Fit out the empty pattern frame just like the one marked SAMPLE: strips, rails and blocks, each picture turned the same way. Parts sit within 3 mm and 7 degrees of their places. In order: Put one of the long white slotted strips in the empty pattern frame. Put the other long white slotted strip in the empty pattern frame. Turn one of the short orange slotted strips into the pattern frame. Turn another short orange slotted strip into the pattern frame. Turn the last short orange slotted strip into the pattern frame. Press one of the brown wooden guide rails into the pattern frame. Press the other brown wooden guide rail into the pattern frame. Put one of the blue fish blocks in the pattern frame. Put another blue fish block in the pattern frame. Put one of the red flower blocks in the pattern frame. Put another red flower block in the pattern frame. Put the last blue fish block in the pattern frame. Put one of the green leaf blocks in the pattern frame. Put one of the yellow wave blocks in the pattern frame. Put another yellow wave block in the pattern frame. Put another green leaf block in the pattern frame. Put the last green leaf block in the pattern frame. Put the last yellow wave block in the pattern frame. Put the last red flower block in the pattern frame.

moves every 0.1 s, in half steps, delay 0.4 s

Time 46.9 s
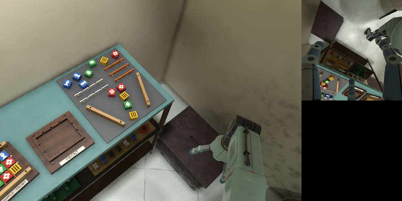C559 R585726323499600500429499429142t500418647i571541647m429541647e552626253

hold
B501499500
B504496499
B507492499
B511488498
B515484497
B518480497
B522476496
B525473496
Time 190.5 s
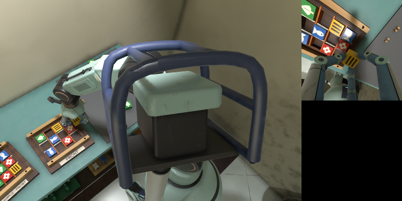C559 R444761367500600501573499568035t500475645i523512645m478512646e506641350

R450526457
R471534475
R490524490
hold
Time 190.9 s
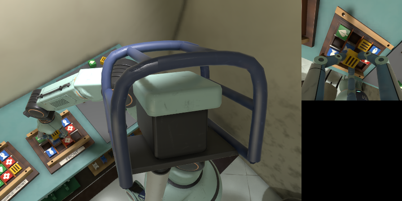C559 R428762354501600501574499567035t500475645i523512645m478512646e495648344

hold
hold
R497504500499500502500
R497508500499498502500
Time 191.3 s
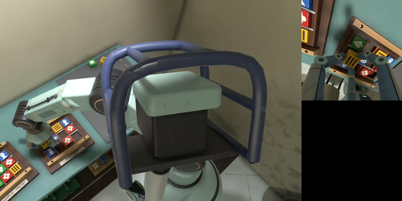C559 R422767349500600501574499567035t500475645i523512645m478512646e491652343

R500510500
R500510500
R500510500
R500508500
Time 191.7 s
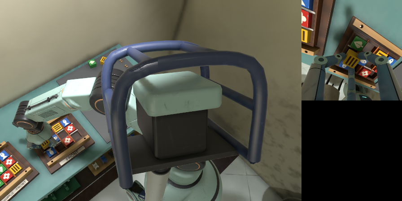C559 R422768349499600500574501567035t500475645i523512645m478512646e491652343

R500506500
R500506500
hold
hold
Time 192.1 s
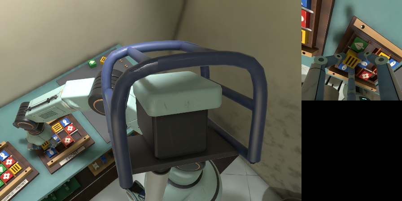C559 R422770349499600500574501568035t500475645i523512645m478512646e490653343

hold
Rt500502499i495498498m505498498
R500498500t500499500i499500500m501500500
Rt500498500i502501500m498501500
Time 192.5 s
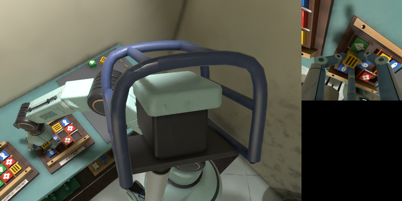C559 R422771349499600500574501568035t500475645i523512645m478512646e489654343

Rt500497500i503502500m497502500
R500498500t500497500
R502494501
R506480505500496500500t500498500m498502500
R516468509500488500500t500497501i501501501
R542468527500468500500m498502501
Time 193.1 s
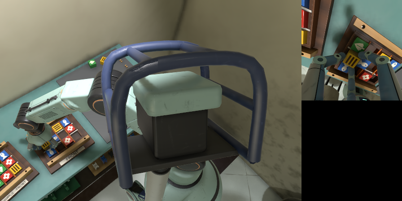C559 R422770349499600500574501568042t500472645i526514646m475514646e490654343

R568478549501446498500t500498501i501501501
R586488563501434498500i501501500
R593496566500428500500
R596500565501426498500
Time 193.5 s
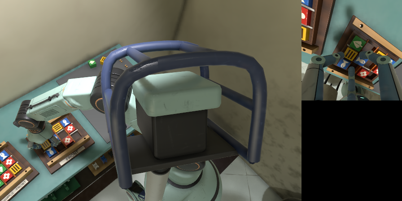C559 R424766350499600500568501573046t500469646i527515646m473515646e495649344

R596500565501426498500
R596500568501424498500
R595500567501426498500
R595500567502426497500
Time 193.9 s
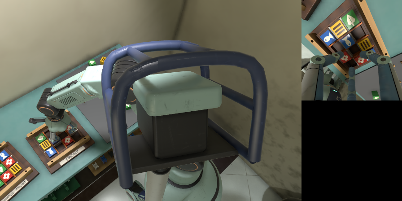C559 R443763363498600499525501597048t500468646i528516646m472516647e507640350

R596500565502424497500
R598500567501424498500
R596500568501426498500
R596500568502426497500
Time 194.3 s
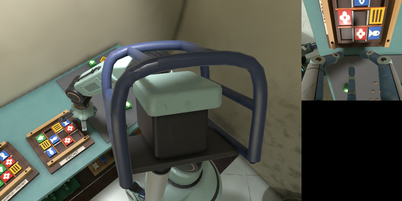C559 R467763379499600499463500593049t500468646i528516646m472516647e518635354

R595502567504426498500
R590508563502430497500
R576516555502440497500
R549528538501460498500
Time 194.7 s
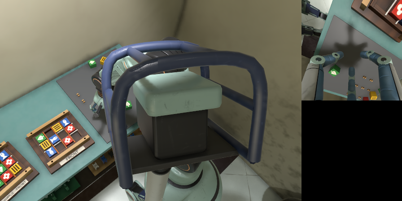C559 R489763393499600499419500559049t500468646i528516646m472516647e528632358

R525534519501478498500
R510524507
R502508504501498498500
hold
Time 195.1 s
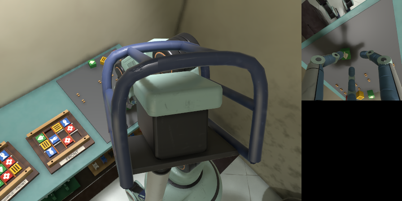C559 R504766403499600500402499521049t500468646i528516646m472516647e533632364

R500500500
R498502499t500496500i503502500m497502500
R498510499
R498520499500502500500
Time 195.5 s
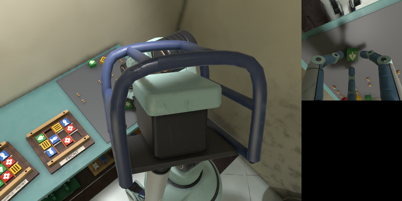C559 R506770405500600500401500515049t500468646i528516646m472516647e532634366

R497526500
R498526499
R500520500
R500514500
